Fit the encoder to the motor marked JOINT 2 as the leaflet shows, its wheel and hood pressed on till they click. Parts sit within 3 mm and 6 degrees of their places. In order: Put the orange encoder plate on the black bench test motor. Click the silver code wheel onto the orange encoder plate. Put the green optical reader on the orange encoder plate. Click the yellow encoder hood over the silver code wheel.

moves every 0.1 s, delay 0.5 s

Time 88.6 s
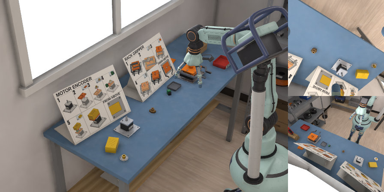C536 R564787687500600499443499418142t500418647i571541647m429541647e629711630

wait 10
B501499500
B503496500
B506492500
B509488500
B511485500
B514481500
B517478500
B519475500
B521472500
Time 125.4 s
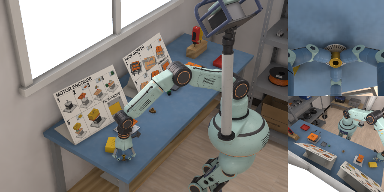C536 R477873626500600500509500400016t500483633i513508633m487508633e544765661

R501479503500502500500
R501475508500505500500t500505497m507496496
R500472521500513500500
R500472534500521499500
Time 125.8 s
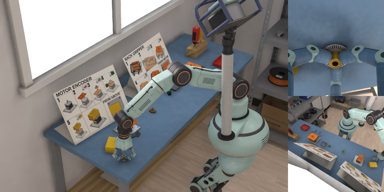C536 R477873626500600500509500400013t500484631i512507631m488507631e544765661

R500472541500526499500
R501472544500528499500
R501473545500528499500t500506497i491495495m508495495
R501475546500529499500t500507496i490495494m509495494
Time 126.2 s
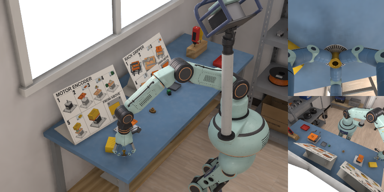C536 R477865628499600500505500400013t500484632i512507631m488507631e546760663

R501480548500530499500t500506496i491495494m508496495
R500485550500530499500m508495494
R500488551501531499500t500504497i494497496m506497496
R500491550501530500500t500505497i493496495m507496496
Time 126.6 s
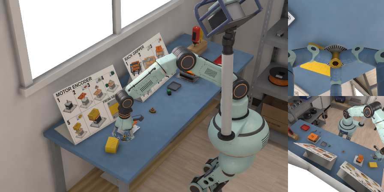C536 R477853644500600500470500405013t500485632i512507631m488507631e550749673

R501498541500524500500t500504498i493496496m506497497
R501506530500518499500i494497496
R500511516501510499500
R499513505501503500500m505497496
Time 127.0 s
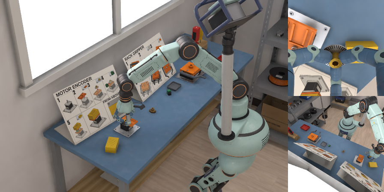C536 R478844665501600499431500428012t500485631i512507632m488507631e554741685

R500509500
hold
hold
hold
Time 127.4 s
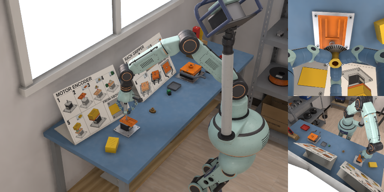C536 R479842683501600499409500458013t500484632i512507632m488507632e556739693

R499504498500500499500
R499508498
R499508498500500499500
R500506499
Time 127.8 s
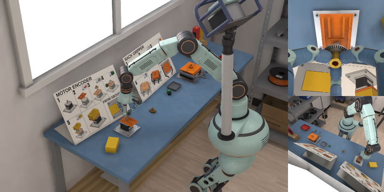C536 R479846685501600500408501461013t500484632i512507632m488507631e554740693

R500506500
R500505500
R500504500t500505497i493496495m506496496
Rt500506496i492494494m508495495
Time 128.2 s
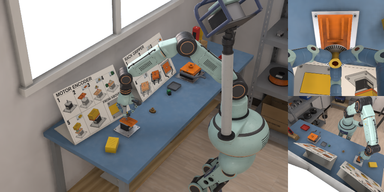C536 R478848684502600500408502461013t500484632i512507632m488507631e553741693

Rt500507496i490494493m510494494
Ri490493493
hold
R500500500499500501500
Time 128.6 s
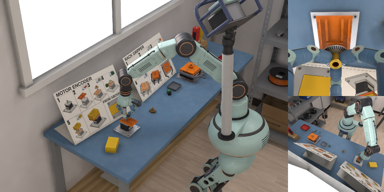C536 R478850684502600500408502461013t500485631i512507631m488507631e552742693

R501496500499500502500
R501494501498500503500
R500493500498500503500t500505497i493496495m506496496
R500495500
hold
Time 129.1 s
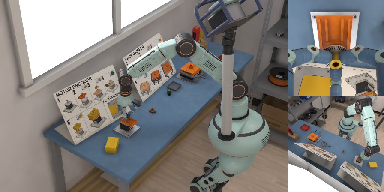C536 R478850684502600500408502461013t500485631i512507631m488507631e552742693

hold
R500504501501500499500
R499507502502500498500
R499508501
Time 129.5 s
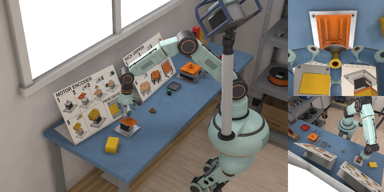C536 R478847684498600497408497461013t500485631i512506631m488507631e555739694

R500507500501500500500
R501505500
Rt500506497i492495495m508495495
Rt500505497i493496496m506496496
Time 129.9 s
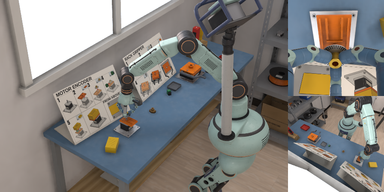C536 R479848684499600498408499461013t500485631i512506631m488507631e554740693

hold
R500501500
R499505500
R499510500
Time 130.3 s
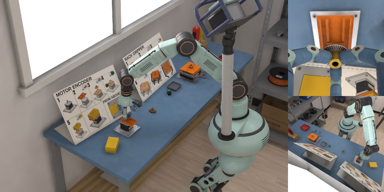C536 R479851684500600499408500461013t500484631i512506631m488507631e553741693

R499511500500500501500
R500510500
R500510500t500506497i492496495
R499512500t500507497i491495495m508495496
